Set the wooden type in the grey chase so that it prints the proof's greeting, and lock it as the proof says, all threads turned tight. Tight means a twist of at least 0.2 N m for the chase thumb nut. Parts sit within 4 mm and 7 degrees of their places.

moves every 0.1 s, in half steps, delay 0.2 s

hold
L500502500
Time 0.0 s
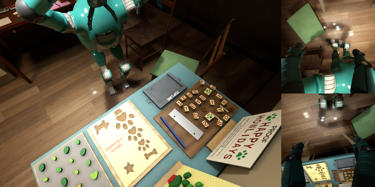C558 R445599425500600501588500548126t500425646i512574647m488574647e381567399 L508596461499600500412499452126t500575645i512426647m488426647e543575515

R500502500
Re498494498 Le502496502
hold
Re496488498 Le502486508
Re496486496 Le503484510
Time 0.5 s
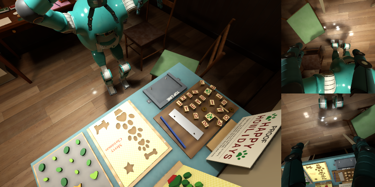C558 R445599425500600501588500548126t500425646i512574647m488574647e381567399 L508597461499600500412499452126t500575645i512426647m488426647e543574515

Re494482496 Le503482510
Re494484496 Le503482510
Re494480496 L502502500e503478512
R500502498e494478496 Le503476512
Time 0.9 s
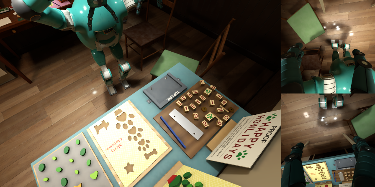C558 R445599425500600501588500548126t500425646i512574647m488574647e380563398 L508596461499600500412499452126t500575645i512426647m488426647e544570517

Re494476496 L500502500e503474512
Re494474496 Le501470512
Re494472498 Le501468514
R502502500e494472498 Le501468514
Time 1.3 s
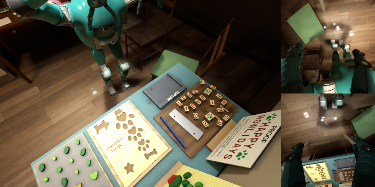C558 R445599425500600501588500548126t500425646i512574647m488574647e379559397 L508597461499600500412499452126t500575645i512426647m488426647e544566519

Re496472498 L500502500e501468512
Re496470498 Le501466512
Re494468500 Le499462512
Re494468502 Le497460512
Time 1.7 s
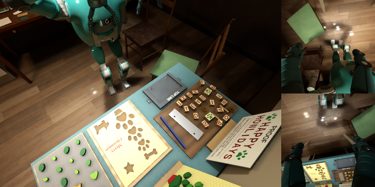C558 R446599425500600501588500548126t500425646i512574647m488574647e377551397 L508597461499600500412499452126t500575645i512426647m488426647e544557523

Re496470502 Le497462510
Re496470502 Le497460510
Re496466504 L500502500e495456510
Re494462508 Le493452510
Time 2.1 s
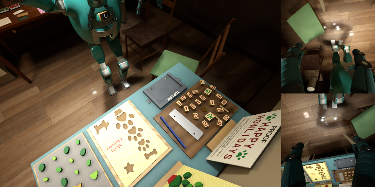C558 R445599425500600501588500548126t500425646i512574647m488574647e376544397 L508597461499600500412499452126t500575645i512426647m488426647e543548525

Re495462510 Le490450509
R500500500e497462514 L500500502e488448509
Re497464516 Le486450507
Re497470516 Le486458505
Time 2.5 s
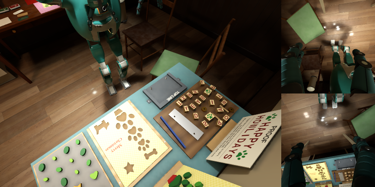C558 R445599425500600501588500548126t500425646i512574647m488574647e375536400 L508597460500600500412500452126t500575645i512426647m488426647e541537527

R500500500e497478514 L500500500e488468503
Re497482512 Le490474503
Re497482514 L500496500e490476505
R500498500 L498498502e492482502
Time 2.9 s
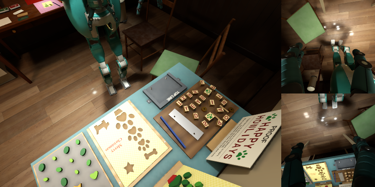C558 R445599425500600501588500548126t500425646i512574647m488574647e375530403 L508597461499600500412499452126t500575645i512426647m488426647e539529528

Le494486504
hold
hold
hold
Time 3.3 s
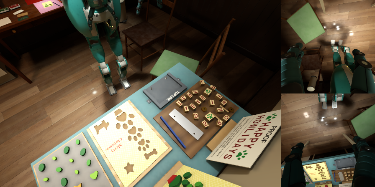C558 R445599425500600501588500548126t500425646i512574647m488574647e375529405 L508597461500600500412500452126t500575645i512426647m488426647e537527528

hold
hold
hold
hold
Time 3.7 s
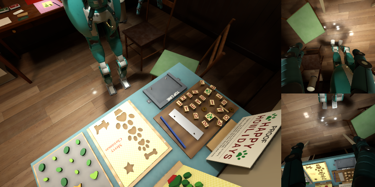C558 R445599425500600501588500548126t500425646i512574647m488574647e375529405 L508597461499600500412499452126t500575645i512426647m488426647e538527528

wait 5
R492498494 L501494490500512500500t500493500i500507500m500507500
R479498489 L503494476500526500500t500488500i500512500m500512500
R457500476 L502508454500546500500t500489500i500511500m500511500
R438500463 L501526434500568500500t500491500i500511500m500511500
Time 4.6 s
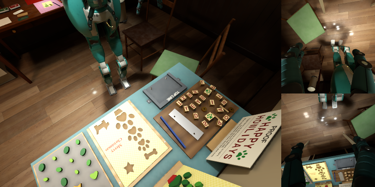C558 R444599424500600501588500548126t500425646i512574647m488574647e372529404 L508596459499600500410499457123t500571646i512431647m488431647e537527526

R421500454e412504499 L504546418500586500500t500493500i500511500m500511500e492520416
R413498450e402506505 L505556408500598500500t500494500i500511500m500511500e489528408
R409498449e398510509 L505564404498602500500t500494500i500511500m500511500e485542407
R409500449e403514515 L503568404498602500500t500494500i500511500m500511500e483552411
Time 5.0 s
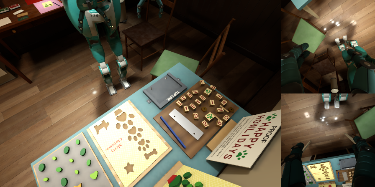C558 R430599416500600501588500548126t500425646i512574647m488574647e354530404 L509603444499600501401499510097t500559646i512445647m488445647e536531509

R409498449e405514523 L505568406498600500500t500493500i500511500m500511500e480556415
R409500449e411516527 L505568412498594500500t500492500i500511500m500511500e476560421
R413500450 L503556434498572500500t500491500i500512500m500512500
R419498454 L502538458498546498500t500491500i500512500m500512500
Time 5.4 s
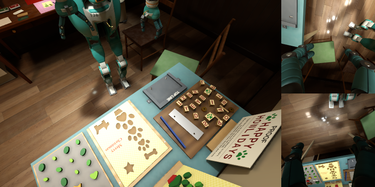C558 R410599405500600501588499548126t500425646i512574647m488574647e333534409 L510618423499600501434499575076t500551646i512458647m488458647e531544489

R438500465 L503522482498522498500t500491500i500505500m500505500
R461500478 L502504494t500491500i500505500m500505500
R482498491 Lt500489500
Lt500498499i500504499m500504499
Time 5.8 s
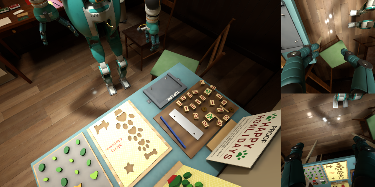C558 R395599397500600501588499548126t500425646i512574647m488574647e322536413 L510625415500600501459499591056t500542646i512469647m488469647e529548484

R500500500 Lt500490498i500509498m500509498
L500500500t500497499i500502499m500502499
Lt500490498i500505499m500505499
Lt500499501i500497501m500497501 B504499501
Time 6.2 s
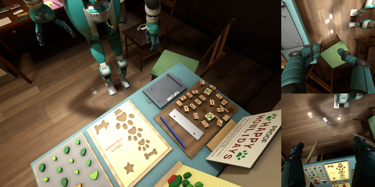C558 R392599396500600501588500548126t500425646i512574647m488574647e320537414 L510625415500600500459500591038t500531645i512475646m488475646e529548485

Li500496501m500496501 B512498503
B521496504
Lt500501500 B529494506
B537493508
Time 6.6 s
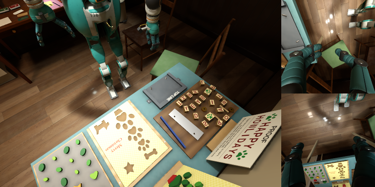C558 R393599394500600500587500549126t500425646i512574647m488574647e321537412 L511624414500600500459500591037t500528645i512474646m488474646e530548483

B544492510
B550491510
B555490512
B561489513
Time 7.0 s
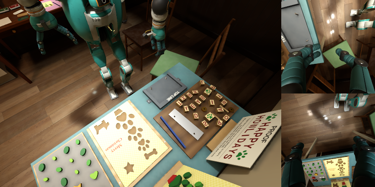C558 R402599376500600500586500551126t500425646i512574647m488574647e332537389 L520625399500600500456500590040t500529645i512472647m488472647e537548466

B564489514
B567488514
B568488514
B569488515
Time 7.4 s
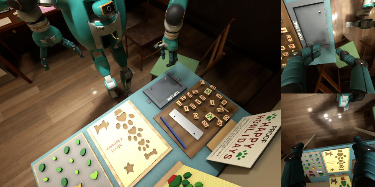C558 R417599350500600501584500554126t500425646i512574647m488574647e346537359 L533625377500600500453500588040t500529645i512472647m488472647e548548445

B568488515
B566488514
B563488513
B559489513
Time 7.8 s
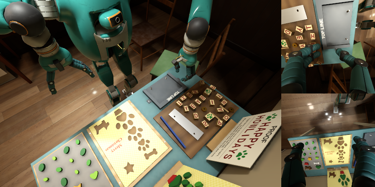C558 R435599321500600501581500558126t500425646i512574647m488574647e363537328 L550625354500600500449500586040t500529645i512472647m488472647e561548423

B556490512
B549491511
B543492509
B536493508
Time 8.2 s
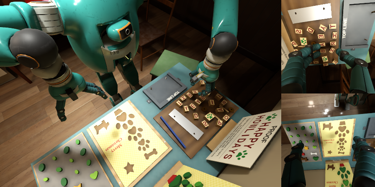C558 R451599297500600501579500561126t500425646i512574647m488574647e378537303 L564625335500600500446500584040t500529645i512472647m488472647e573548405

B528495506
B520497504
B512498502
hold
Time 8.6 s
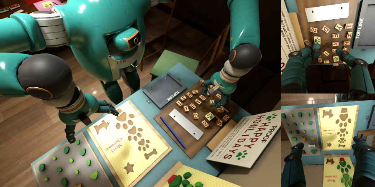C558 R459599285500600501578500563126t500425646i512574647m488574647e385537291 L572625325500600500444500583040t500529645i512472647m488472647e578548397

hold
L502508498 B500500500
L511524489
L523560477500502500500
